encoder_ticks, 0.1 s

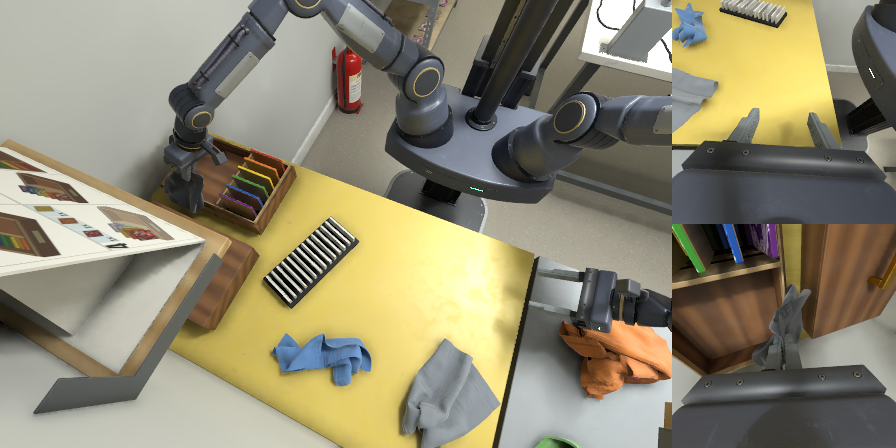R joints 43 33 5 71 -32 38 -111, 504 -639 127, 31 -33 -89, 95 0 33, 3. L joints 25 33 -4 99 31 69 -138, 420 237 104, -3 -79 -62, -100 4 0, 70. Torso joints 470. Base. Camera 740 -70 801, -36 -21 -91, -43 90 -4
2537,2424,2108,2861,1684,2486,787,3,2335,2422,1998,3180,2403,2837,478,70,470,0,0,2048

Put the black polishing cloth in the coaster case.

2550,2415,2103,2901,1681,2441,792,5,2335,2422,1998,3180,2403,2837,478,70,470,0,0,2048
